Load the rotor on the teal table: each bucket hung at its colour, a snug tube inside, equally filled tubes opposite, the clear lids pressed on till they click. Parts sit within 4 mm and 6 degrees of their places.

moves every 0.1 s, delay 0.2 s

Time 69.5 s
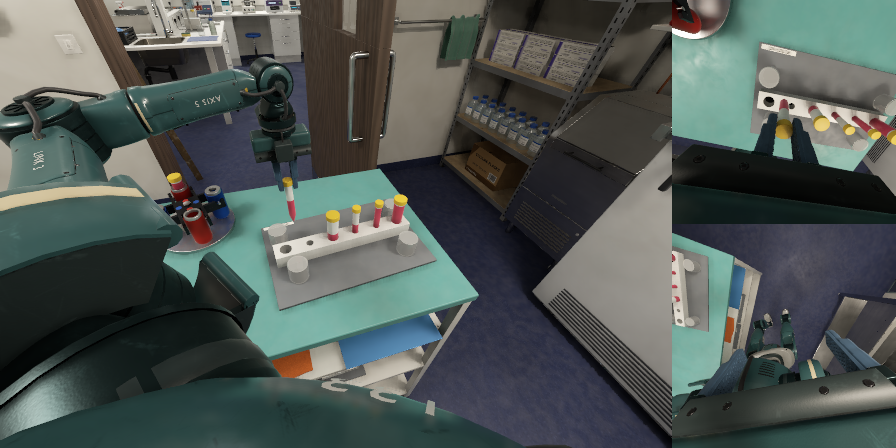C543 R579503253500600500575500433110e591477184 L472588371500600499594500534020e411538328 E542543

L451495526500495501500
L450496526501495500500
L450496526501495500500
L450496526501495501500
L451497527500495501500
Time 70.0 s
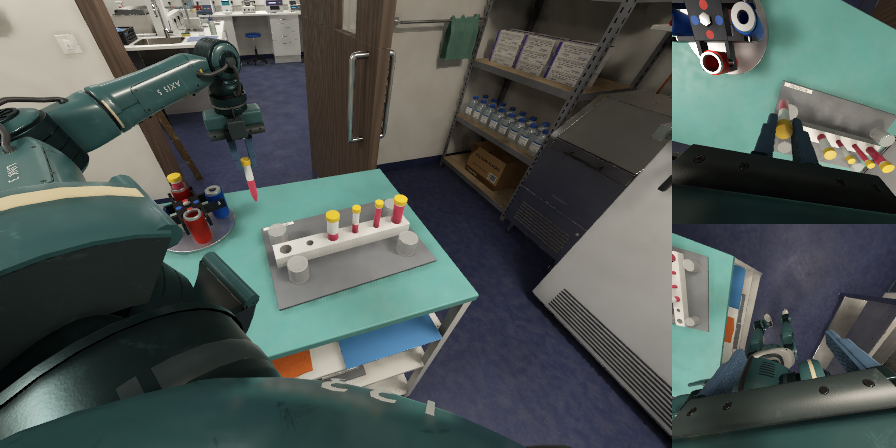C543 R579503253500600500575500433110e591477184 L447583384500600499591500541020e405540323 E542543

L452498526500495501500
L453499525501496501500
L456501523501497501500
L467505519501498501500
L479508513501498501500
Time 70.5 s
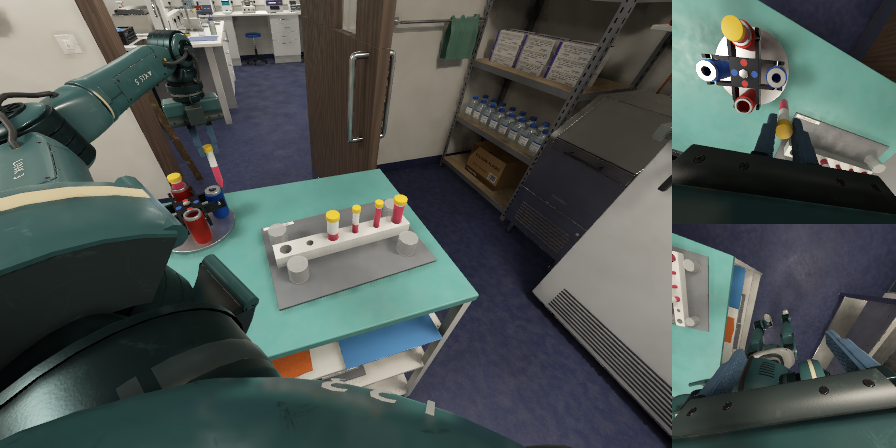C543 R579503253500600500575500433110e591477184 L421581397501600499587500549020e407539325 E542543

L490506507
L497502502
hold
hold
L501510500
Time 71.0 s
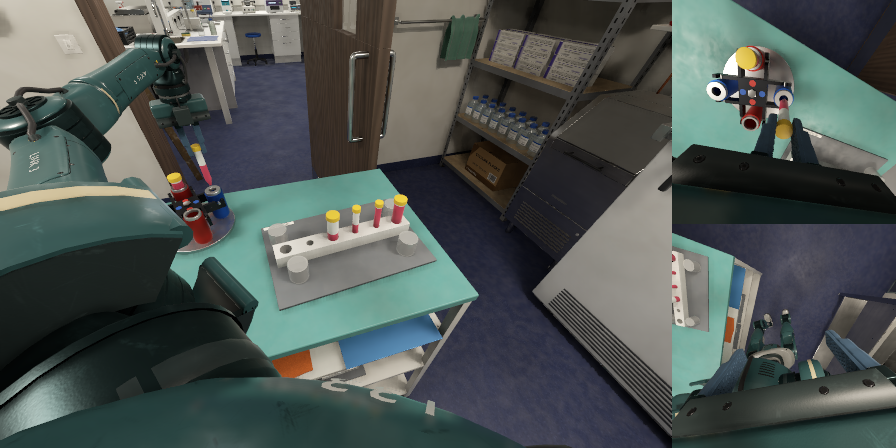C543 R579503253500600500575500433110e591477184 L410584402500600500586500552020e411538328 E542543

L502522499
L501531499
L500535499
L500536500
L500534500500500500500
